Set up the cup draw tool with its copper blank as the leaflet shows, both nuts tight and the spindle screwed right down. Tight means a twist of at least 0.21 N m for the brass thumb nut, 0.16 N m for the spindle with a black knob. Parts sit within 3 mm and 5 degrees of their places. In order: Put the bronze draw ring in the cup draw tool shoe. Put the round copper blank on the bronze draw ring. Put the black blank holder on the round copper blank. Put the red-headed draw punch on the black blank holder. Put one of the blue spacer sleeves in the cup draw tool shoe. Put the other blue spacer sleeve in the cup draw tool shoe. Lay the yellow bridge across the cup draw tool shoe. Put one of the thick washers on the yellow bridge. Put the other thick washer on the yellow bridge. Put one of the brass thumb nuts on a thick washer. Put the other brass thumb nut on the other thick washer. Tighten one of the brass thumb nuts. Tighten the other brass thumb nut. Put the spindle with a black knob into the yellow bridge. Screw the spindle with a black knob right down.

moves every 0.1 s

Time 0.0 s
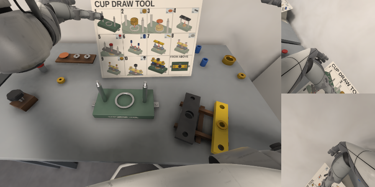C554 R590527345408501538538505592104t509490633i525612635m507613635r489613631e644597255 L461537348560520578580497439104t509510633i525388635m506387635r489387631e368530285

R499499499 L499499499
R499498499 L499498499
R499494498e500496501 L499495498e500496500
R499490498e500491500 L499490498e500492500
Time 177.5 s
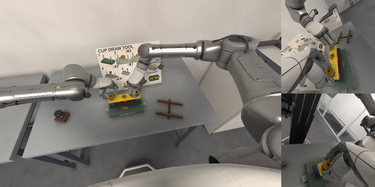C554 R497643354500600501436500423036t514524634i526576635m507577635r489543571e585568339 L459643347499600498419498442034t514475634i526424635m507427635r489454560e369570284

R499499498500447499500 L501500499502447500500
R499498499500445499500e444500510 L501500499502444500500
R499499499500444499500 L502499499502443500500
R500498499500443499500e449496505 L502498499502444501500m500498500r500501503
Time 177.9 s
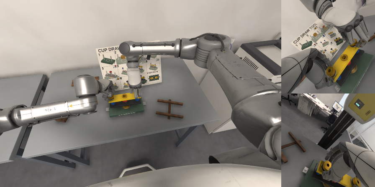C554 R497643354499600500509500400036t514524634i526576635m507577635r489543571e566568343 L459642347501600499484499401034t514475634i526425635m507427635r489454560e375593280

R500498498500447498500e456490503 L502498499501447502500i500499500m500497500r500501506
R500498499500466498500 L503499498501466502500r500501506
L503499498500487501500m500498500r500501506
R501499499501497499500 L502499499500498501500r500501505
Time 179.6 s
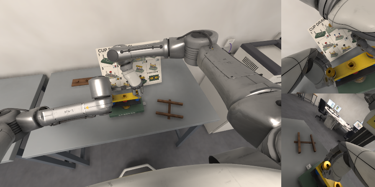C554 R497643354500600500556499417026t515528634i526570636m507571635r489543571e555565343 L459642347500600500533500406029t515474634i525428636m507431636r489457571e388603285

Rt501513498i499496498m500493498r500500497 Lt501488498i500509498m500504498r500500497
Rt501512497i499495498r500500497 Lt501483496i499511497m500507496
Rt501512498r500500497 Lt501488498i499508498m500505498r500500497
R501499498500504500500t501511498i499495499m499493498r500500497 L501499499500503500500t500491498i499507498m500503499r500500497
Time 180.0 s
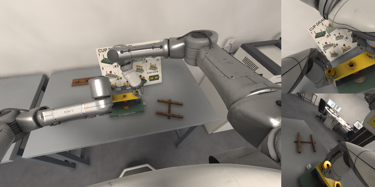C554 R497643354500600500556499417024t515529634i525569635m507570635r489543567e555566343 L459642347500600500533500405024t515471634i526430635m507432634r489457568e388603285

R501499498501523500500t501511497r500500497e510500500 L501499499500522500500t500491498r500500497e479483494
R501500499501543500500t501512497r500501497 L501500499500543500500t500491498m500504499r500500497
R501500499500554501500t501513497r500501497e536504498 L501500498500555500500t500489497r500499497
R501499499500557501500t501514496i499494498m500493497r500501497 L501499498500557499500t501488497i498509498m500505498r500499497
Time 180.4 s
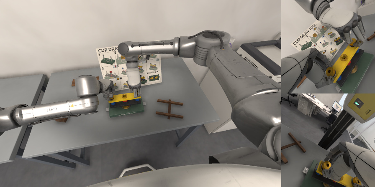C554 R497643354501600501498501400024t515530634i525570635m506570636r489544563e565566343 L459643347498600500472499404024t515471633i526429635m507431635r489456563e376593281

R502499499500557501500t501516496i499493498m500492497r500501498e549502493 L501500498500557499500t501487497m500506498r500499497
R502500499500556501500t501516496i499492498m500491497r500501498 L501500497499556499500t500487497i498511497r500499498
R502499499500551502500t500516496r500501499e545496490 L500500497499551499500t500487497
R502499499500545502500t500516496r500501499 L499500497499544498500t500488497m500507497r500498499
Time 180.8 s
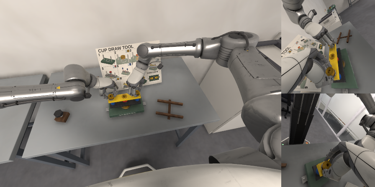C554 R496643354501600500429501429023t515530634i526570635m506570636r489546561e584565339 L459643347499600501413499450024t515470633i525429636m507431635r489455561e369570284

R502500500500541501500t500515496 L498500498499540499500t500488497
R502500500501541501500t500515496m500490496 L498500498499540500500t500488497e518478524
R502500500501541500500t500514496 L499500497499540500500t500488497e519507519
R501500499501541500500t500514496i498490497e524501489 L499499497499541500500t500489497i499513496
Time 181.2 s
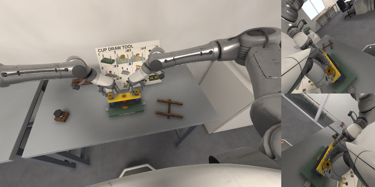C554 R496642354502600500402501481023t515531634i526571636m507571636r489546560e596560336 L459642348500600502400500505024t515469633i525429636m507430635r489453560e374560293

R501500499500541501500t499513496 L499500497498542500500t500489497
R501500498501542501500t499513496 L499500497499543501500t500489497
R501501498501546501500t499514496 L499499497499547501500t500489497
R501500499502552500500t499514496 L498499497499553502500t500488497
